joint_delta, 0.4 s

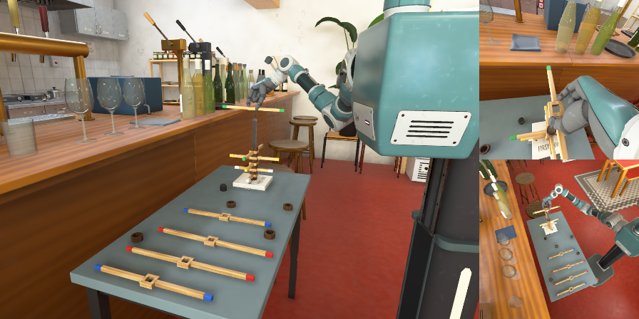R joints -7 62 59 77 65 -85 10, 377 -686 1087, 30 30 -91, 75 -66 2, 22, tips 15 21 125, 15 71 125, 6 45 63, -10 43 56, -22 42 51. Torso joints 733. Base. Camera 264 592 1215, 13 -95 -28, -99 -13 1

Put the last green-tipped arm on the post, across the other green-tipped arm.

R507520513423511506430484t501515497i502485497m500500500r500500500l500500500 B500500500
